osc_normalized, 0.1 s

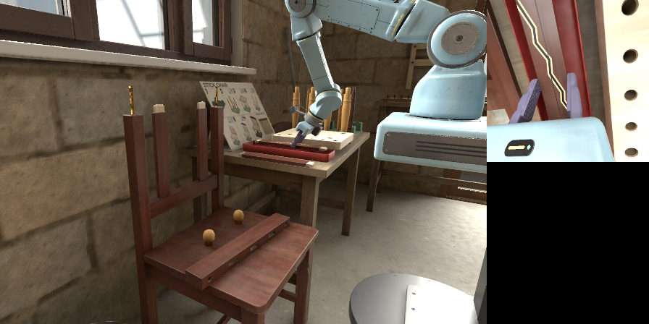R 485 -165 688, 50 0 -86, 0 -100 0, 43. Camera 115 873 892, 49 -83 -25, -86 -51 1

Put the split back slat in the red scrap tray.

[0.012, 0.001, -0.047, 0.000, 0.000, 0.000, 0.07]
